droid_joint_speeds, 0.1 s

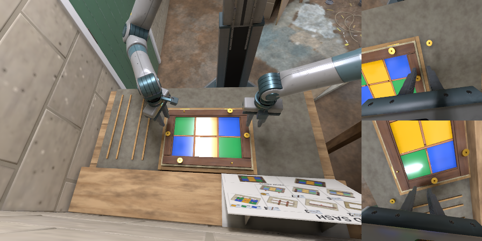R joints 13 38 -20 104 40 -101 139, 496 -374 109, 1 -1 -100, 92 -40 1, 35. L joints 73 15 -114 96 -112 64 -93, 508 21 109, 0 0 -100, 6 100 0, 35. Torso joints 923. Base. Camera 880 -162 881, -44 -15 -89, -8 99 -13

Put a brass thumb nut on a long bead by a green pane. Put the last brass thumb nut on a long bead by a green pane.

[-0.35, 0.57, -0.22, 0.39, 0.32, 0.39, -1.29, 0.73, -0.30, 0.30, 0.12, 0.48, -0.45, 0.26, 1.82, 0.72, 0.003, 0.000, 0.000, 0.00]
